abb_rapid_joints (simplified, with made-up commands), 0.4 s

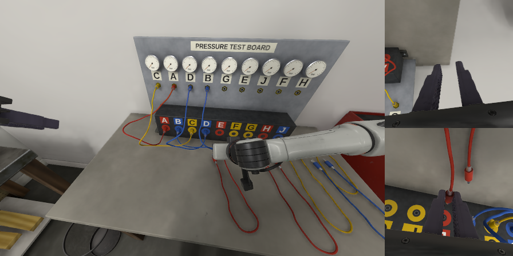R joints 87 43 -104 130 -143 83 -81, 481 -157 60, 64 -4 -76, 6 100 0, 14. L joints 116 90 -87 131 -97 82 -139, 442 369 264, 64 0 -77, 0 100 0, 26. Torso joints 361. Base. Head -4 42. Camera 153 -6 487, 74 -5 -67, -7 -100 0
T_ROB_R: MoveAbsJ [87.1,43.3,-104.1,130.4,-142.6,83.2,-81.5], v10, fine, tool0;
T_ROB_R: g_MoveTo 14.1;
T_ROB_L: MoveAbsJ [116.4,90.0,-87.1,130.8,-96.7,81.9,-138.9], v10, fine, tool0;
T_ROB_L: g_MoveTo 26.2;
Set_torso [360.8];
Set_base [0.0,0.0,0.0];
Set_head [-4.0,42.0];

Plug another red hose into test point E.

T_ROB_R: MoveAbsJ [88.7,36.8,-101.8,118.1,-137.1,84.3,-80.5], v150, fine, tool0;
T_ROB_R: g_MoveTo 0.3;
T_ROB_L: MoveAbsJ [116.5,90.0,-87.1,130.8,-96.7,81.9,-138.8], v10, fine, tool0;
Set_base [0.2,0.0,0.0];
Set_head [-4.1,42.0];
